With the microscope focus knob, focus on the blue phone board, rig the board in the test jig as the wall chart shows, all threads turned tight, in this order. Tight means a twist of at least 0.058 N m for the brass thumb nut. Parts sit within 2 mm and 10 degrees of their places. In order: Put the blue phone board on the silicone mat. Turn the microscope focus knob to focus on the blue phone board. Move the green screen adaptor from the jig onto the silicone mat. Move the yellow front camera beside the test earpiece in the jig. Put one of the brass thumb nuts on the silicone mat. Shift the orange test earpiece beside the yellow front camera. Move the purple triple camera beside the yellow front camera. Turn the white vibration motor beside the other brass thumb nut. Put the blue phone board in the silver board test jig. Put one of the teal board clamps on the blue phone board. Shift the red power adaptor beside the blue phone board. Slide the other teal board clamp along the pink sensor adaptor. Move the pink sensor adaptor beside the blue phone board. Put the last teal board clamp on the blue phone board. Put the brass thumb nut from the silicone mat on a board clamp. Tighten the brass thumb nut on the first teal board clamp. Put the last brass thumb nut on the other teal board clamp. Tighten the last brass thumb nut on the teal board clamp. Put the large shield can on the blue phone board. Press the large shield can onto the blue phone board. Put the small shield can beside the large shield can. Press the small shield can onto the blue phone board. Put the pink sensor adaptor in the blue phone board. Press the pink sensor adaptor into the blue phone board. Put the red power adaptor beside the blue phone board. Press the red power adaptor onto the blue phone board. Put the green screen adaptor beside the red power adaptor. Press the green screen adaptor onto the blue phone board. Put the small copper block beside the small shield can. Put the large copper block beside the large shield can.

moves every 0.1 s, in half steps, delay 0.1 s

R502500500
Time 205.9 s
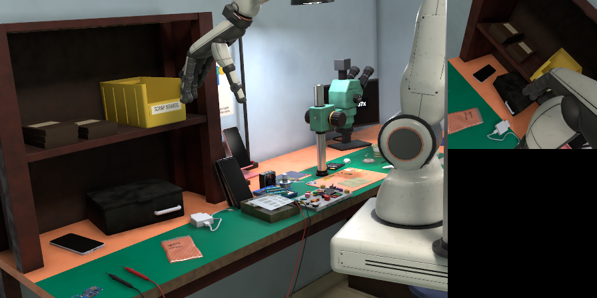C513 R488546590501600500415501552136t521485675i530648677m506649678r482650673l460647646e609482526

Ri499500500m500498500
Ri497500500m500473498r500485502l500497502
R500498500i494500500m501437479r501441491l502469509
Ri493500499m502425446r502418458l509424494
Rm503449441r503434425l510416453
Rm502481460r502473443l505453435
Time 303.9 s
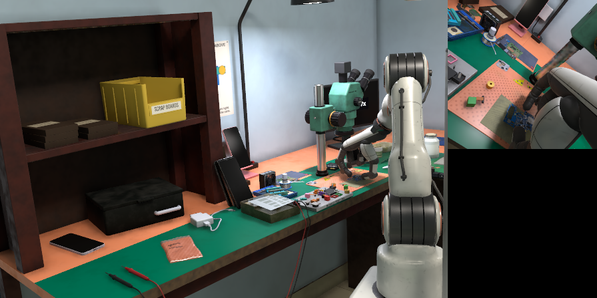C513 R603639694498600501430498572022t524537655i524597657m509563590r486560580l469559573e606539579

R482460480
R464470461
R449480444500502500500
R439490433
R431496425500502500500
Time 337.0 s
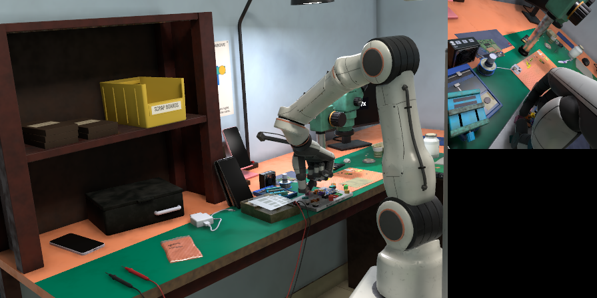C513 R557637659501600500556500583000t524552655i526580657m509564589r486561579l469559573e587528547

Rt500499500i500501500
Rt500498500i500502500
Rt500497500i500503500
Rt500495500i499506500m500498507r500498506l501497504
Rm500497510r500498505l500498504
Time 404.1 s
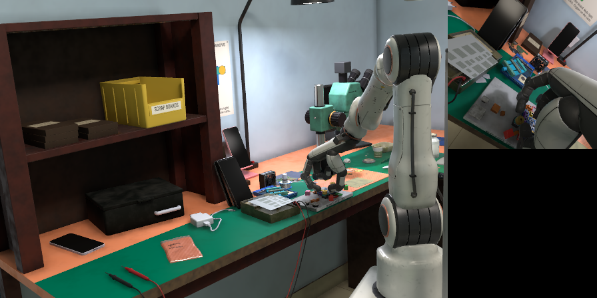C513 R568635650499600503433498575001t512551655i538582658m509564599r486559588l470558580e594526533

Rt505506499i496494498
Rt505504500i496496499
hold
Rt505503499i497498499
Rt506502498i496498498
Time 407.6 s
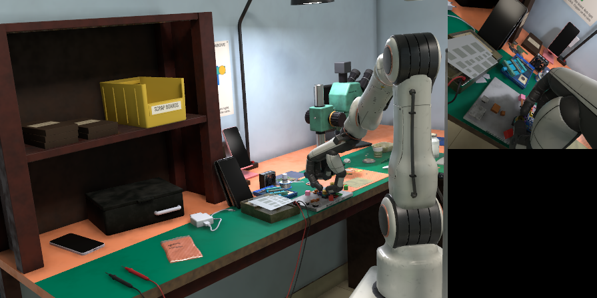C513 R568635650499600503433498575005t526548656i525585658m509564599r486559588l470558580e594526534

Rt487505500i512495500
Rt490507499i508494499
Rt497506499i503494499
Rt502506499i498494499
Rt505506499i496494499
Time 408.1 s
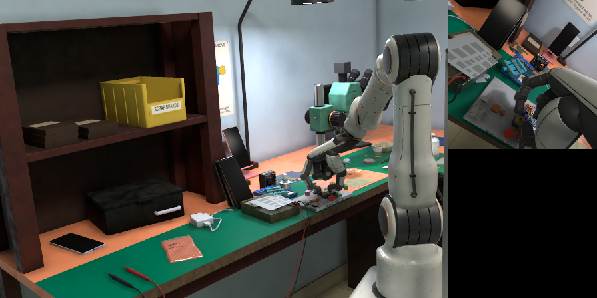C513 R568635650499600503433498575000t511553655i539579657m509564599r486559588l470558580e594526534

hold
Rt505503499i497498499
Rt506502499i497498499
Rt507502498i496498498
Rt507502498i495498498
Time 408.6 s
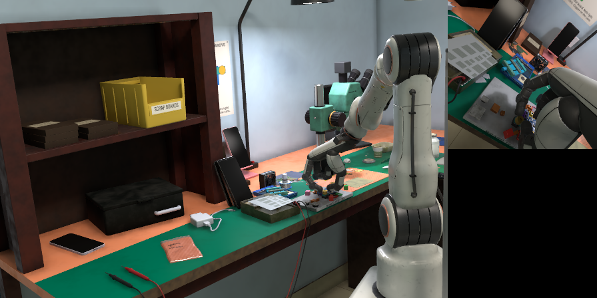C513 R568635650499600503433498575000t514554656i535578658m509564599r486559588l470558580e594526534

Rt507502498i494498498
Rt507503498i495498498
Rt506503498i496497498
Rt505504498
Rt503499500i498501500
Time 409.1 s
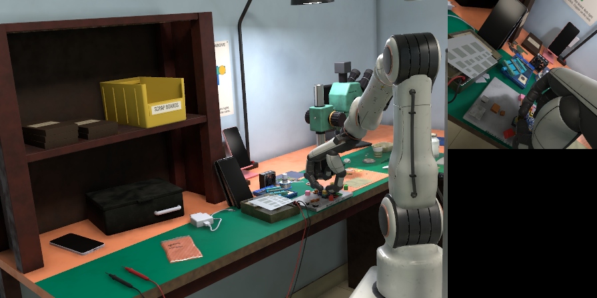C513 R568635650499600503433498575000t523552655i527580658m509564599r486559588l470558580e594526534

Rt502496500i499504500
Rt501495500i499505500
Rt497496500i502504500
Rt492500500i508500500
Rt488504500i512497500
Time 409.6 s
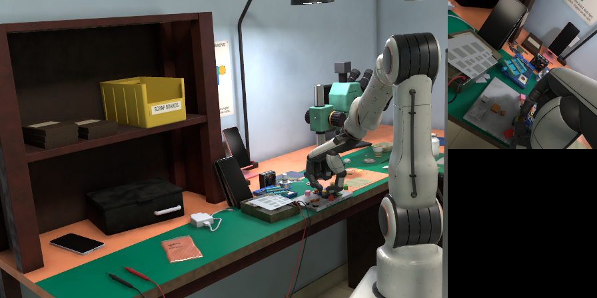C513 R568635650499600503433498575006t525547656i526585658m509564599r486559588l470558580e594526534

Rt489506499i511494499
Rt494506499i505494499
Rt500506499i499494499
Rt504506499i496494499
Rt505505499i496495499
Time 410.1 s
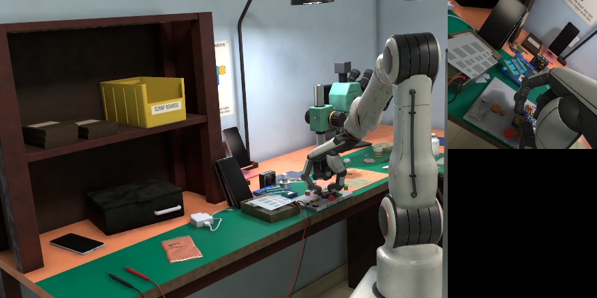C513 R568635650499600503433498575000t511554655i538578657m509564599r486559588l470558580e594526534

Ri497498500
Rt505502499i497498499
Rt506502499i496499498
Rt507502499i496499498
Rt507502498i495498498
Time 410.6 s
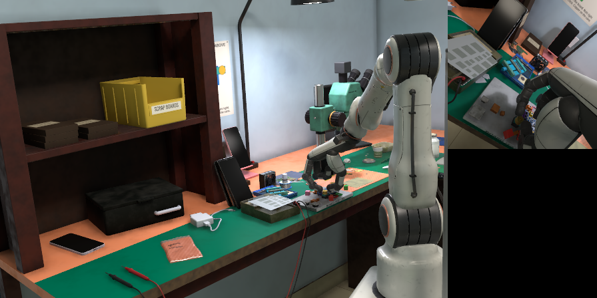C513 R568635650499600503433498575000t515554656i534578658m509564599r486559588l470558580e594526534

Rt508502498i496498498
Rt508503498i496497498
Rt506504498i497497498
Rt504504498
Rt502498500i498503500
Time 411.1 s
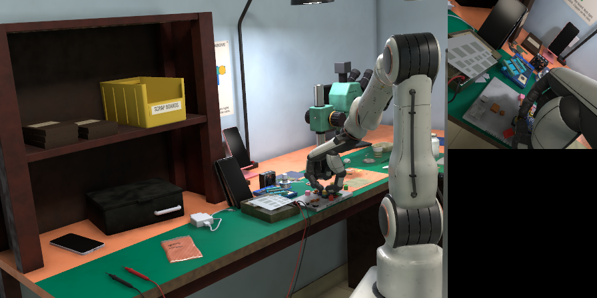C513 R568635650500600503433498575000t524552656i527580658m509564599r486559588l470558580e594526534

Rt502495500i499505500
Rt500495500i501505500
Rt494497500i505502500
Rt489502500i510498500
Rt487506500i511495500
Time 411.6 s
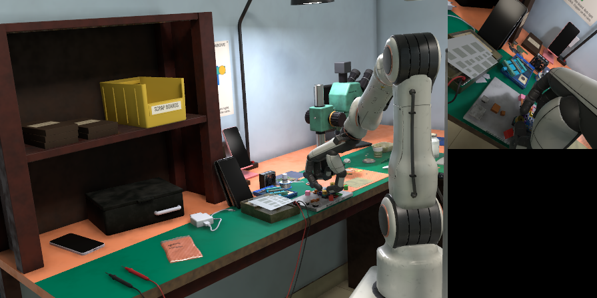C513 R568635650499600503433498575007t524547655i528585658m509564599r486559588l470558580e594526534

Rt492507499i508494499
Rt498506499i502494499
Rt503506499i497494499
Rt505506499i496494499
Rt505503499i497497499
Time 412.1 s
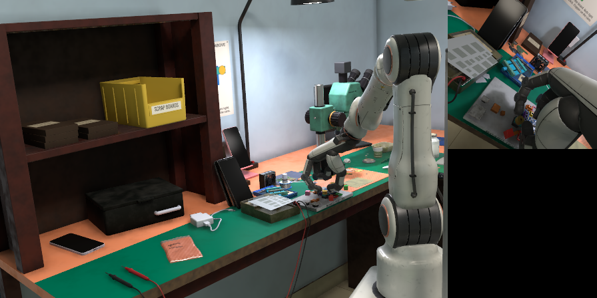C513 R568635650499600503433498575000t512555655i537577657m509564599r486559588l470558580e594526534

Ri497498499
Rt506502499
Rt506502498i496499498
Rt507502498i495499498
Rt508502498i495498498
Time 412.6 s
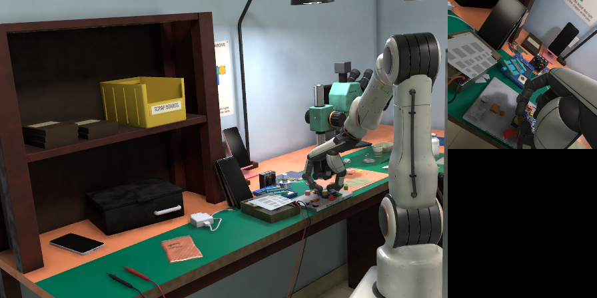C513 R568635650499600503433498575000t516554656i534578658m509564599r486559588l470558580e594526534

Rt507503498i495498498
Rt507503498i496497498
hold
Rt503499500i499501500
Rt502496500i499504500
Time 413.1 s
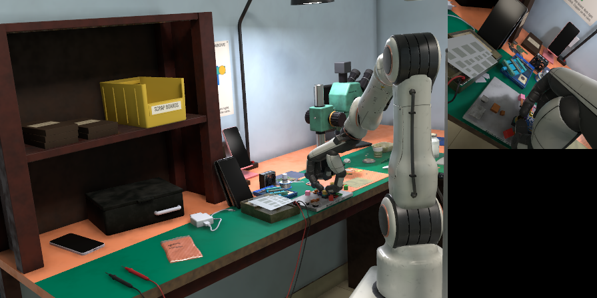C513 R568635650499600503433498575000t524551655i526581658m509564599r486559588l470558580e594526534

Rt501495500i500505500
Rt496496500i503504500
Rt490500500i508500500
Rt487504500i511496500
Rt489506500i510494500
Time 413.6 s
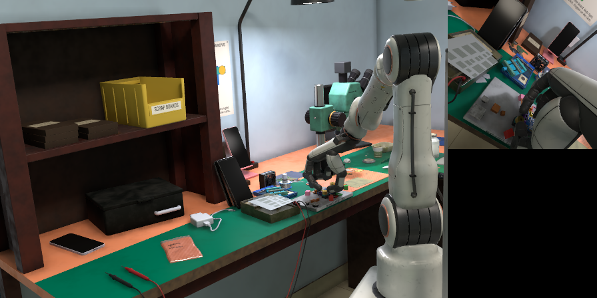C513 R568635650499600503433498575006t521547655i530585658m509564599r486559588l470558580e594526534

Rt496506499i505494499
Rt501506499i499494499
Rt505506499i496494499
Rt505504500i496496499
Ri497498499
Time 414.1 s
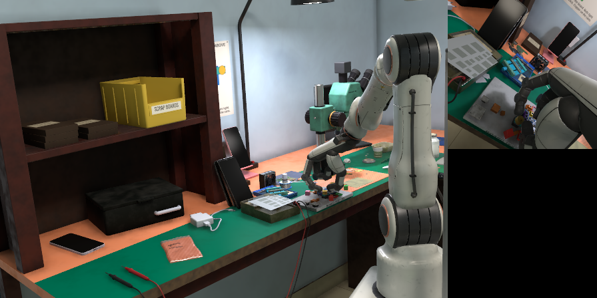C513 R568635650500600503433498575000t513555655i537576657m509564599r486559588l470558580e594526534

Rt505502499
Rt506502499i496498498
Rt507502498i495499498
Rt508502498i495498498
Rt507502498i495498498
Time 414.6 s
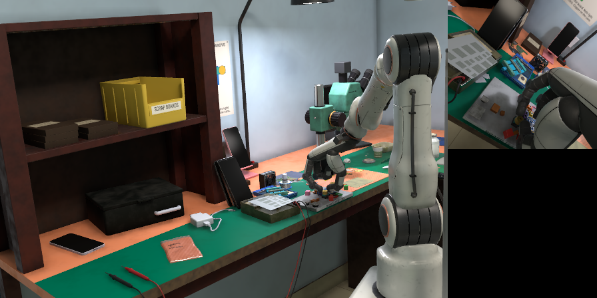C513 R568635650500600503433498575000t517553656i532579658m509564599r486559588l470558580e594526534

Rt507503498i496497498
Rt506504498
Rt503500499i498500499
Rt502497500i499503500
Rt501495500i499505500
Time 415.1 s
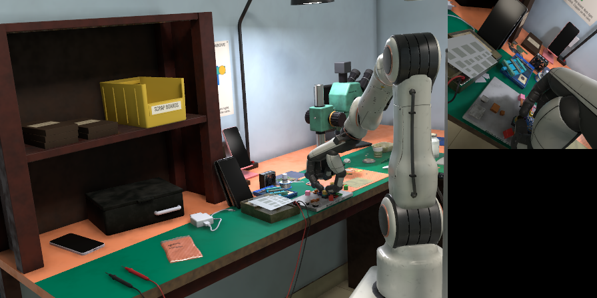C513 R568635650499600503433498575000t525551655i526581658m509564599r486559588l470558580e594526534

Rt498496500i501504500
Rt493499500i507501500
Rt488503500i511497500
Rt488506500i511495500
Rt493506500i506495500
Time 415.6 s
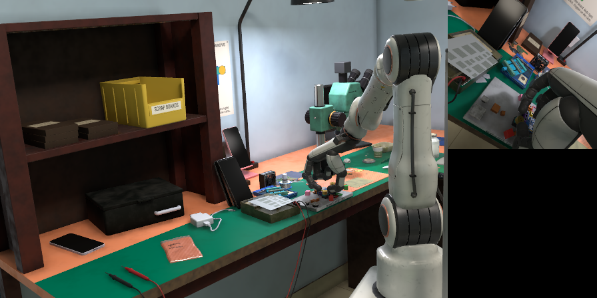C513 R568635650499600503433498575005t518548655i533584658m509564599r486559588l470558580e594526534

Rt499506499i501495499
Rt504506499i497494498
Rt505505499i496494498
Ri497497499
Rt505502499i497498499
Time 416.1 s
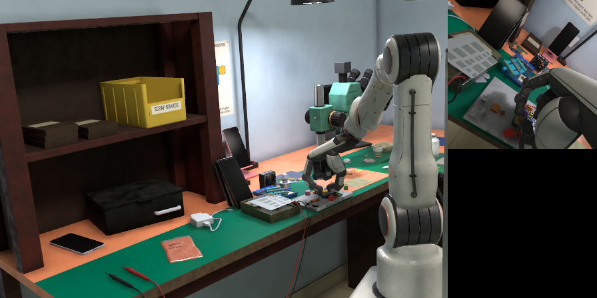C513 R568635650499600503433498575000t513556655i537576657m509564599r486559588l470558580e594526534

Rt506502499i496498499
Rt507501498i496499498
Rt507502498i495498498
Rt507502498i495498498
Rt507503498i495498498
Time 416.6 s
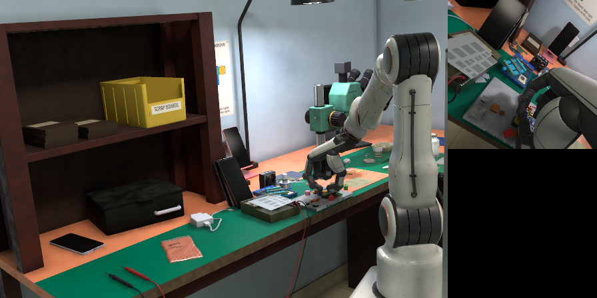C513 R568635650499600503433498575000t518553655i532579658m509564599r486559588l470558580e594526534

Rt507503498
Rt506504498
Rt503498500i499502500
Rt502495500i499505500
Rt500495500i500505500
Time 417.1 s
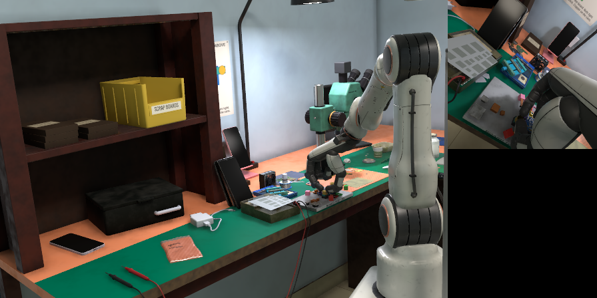C513 R568635650499600503433498575000t525551655i526581658m509564599r486559588l470558580e594526534

Rt495497500i504503500
Rt489502500i509498500
Rt487505500i511495500
Rt491507500i509494500
Rt497506499i503495499
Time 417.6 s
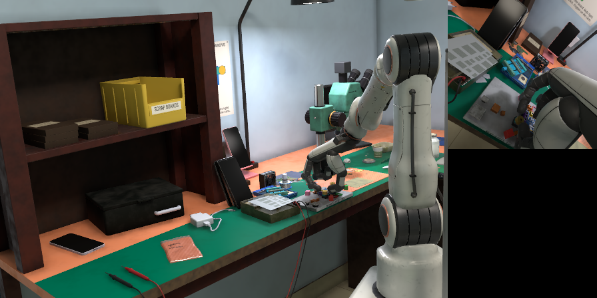C513 R568635650499600503433498575003t515549655i535583658m509564599r486559588l470558580e594526534

Rt502506499i498494499
Rt505506499i496494499
Rt505504500
Rt505503499i497498499
Rt506502499
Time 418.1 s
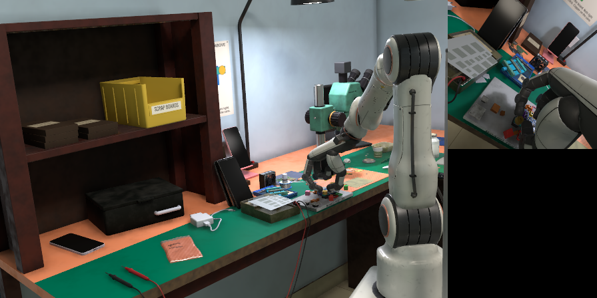C513 R568635650499600503433498575000t513556655i536576658m509564599r486559588l470558580e594526534

Rt507501498i496499498
Rt508501498i495499498
Rt509502498i495498498
Rt509503499i495498498
Rt508503499i495497498
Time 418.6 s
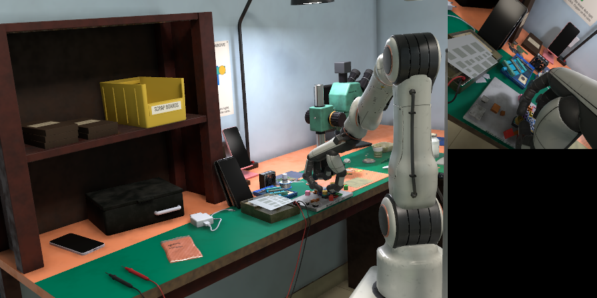C513 R568635650499600503433498575000t518552655i531580658m509564599r486559588l470558580e594526534

Rt506504498
Rt504503498i499497498
Rt503500499i500500499
Rt502496499i500504499
Rt501495500i499505500
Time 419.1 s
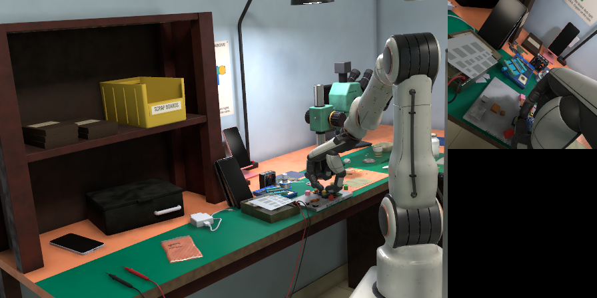C513 R568635650499600503433498575000t525551656i526581658m509564599r486559588l470558580e594526534

Rt500496500i500504500
Rt499498500
hold
Rt499500500i501500500
Ri500501500m500500501r500500501l500500501
Rm500499505r500498504l500498504
Ri499501499m500498506r500498505l501498504
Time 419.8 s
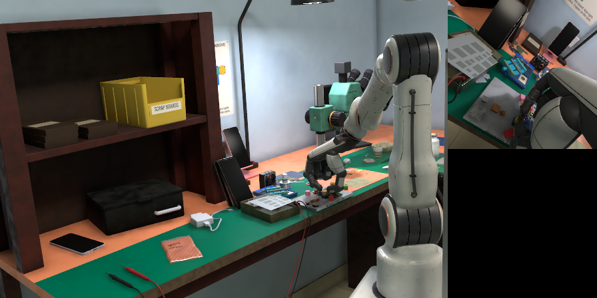C513 R568635650499600503433498575007t525546655i526586657m509564600r486559589l469558580e594526534

Rt500503500i500497500l501498503
R500500498500500502500t500506500i500495500
R502500498501500506500i500495500
Rt500504500i501494500
Rt500503500i501495500
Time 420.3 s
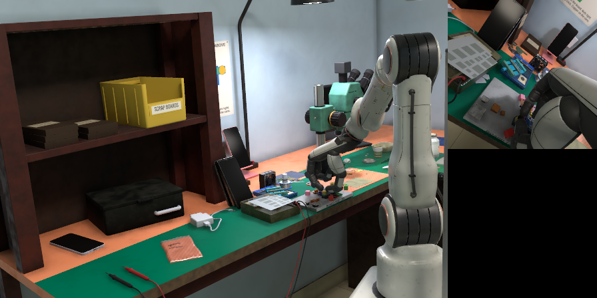C513 R568635650497600503434496575000t525552655i526582657m509562605r486557594l470555584e594526534

Rt500501498i500497498
R498502498t500507495i501492494m500500497r499500497l500501497
R498504498t501512492i502487491m500499495r500500496l501500496
R498504498t502515492i503485491m500500495r500500496l501501496
R498504498500512500500i503484492m500500495r500500496l501501496
